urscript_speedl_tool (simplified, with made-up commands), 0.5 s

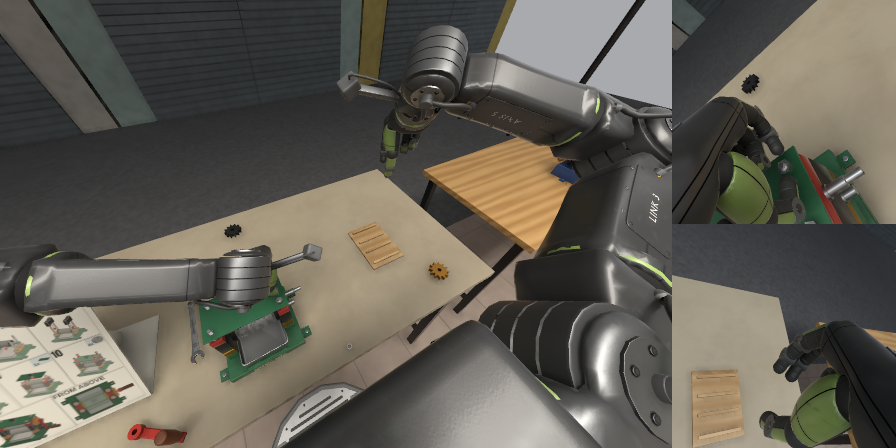R 111 266 423, -1 100 1, 12 -1 99, 38, tips 15 21 124, 23 74 125, 6 73 125, -10 40 66, -21 39 59. L -148 465 255, 1 100 0, 40 -1 -92, 11, tips 17 -28 106, 17 -65 108, 7 -43 74, -9 -40 65, -21 -39 59. Base. Head -28 47. Camera 1422, 0 73 68, 100 0 0

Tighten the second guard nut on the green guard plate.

right: speedl(in_tool([0.000, 0.000, 0.000, 0.00, 0.00, 0.00]), a=5)
right: rq_move(154)
right: set_thumb([0.000, 0.000, 0.000])
right: set_index([0.000, 0.000, 0.000])
right: set_middle([0.000, 0.000, 0.000])
right: set_ring([0.000, 0.000, 0.000])
right: set_little([0.000, 0.000, 0.000])
left: speedl(in_tool([0.002, 0.004, 0.002, 0.01, 0.01, -2.14]), a=5)
left: rq_move(224)
left: set_thumb([0.000, 0.000, 0.000])
left: set_index([0.000, 0.000, 0.000])
left: set_middle([0.000, 0.000, 0.000])
left: set_ring([0.000, 0.000, 0.000])
left: set_little([0.000, 0.000, 0.000])
set_base([0.000, 0.000, 0.000])
set_head([0.00, 0.00])
